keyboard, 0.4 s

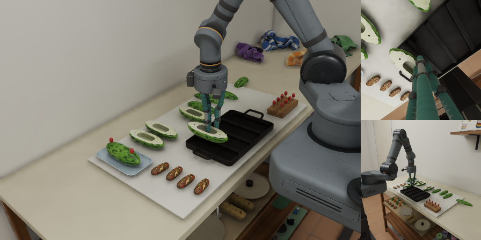R 66 578 937, 0 100 1, 65 -1 76, 19. Base. Camera 671, -3 51 86, 100 6 0

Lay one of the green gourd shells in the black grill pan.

> d12 f11 s17 x2
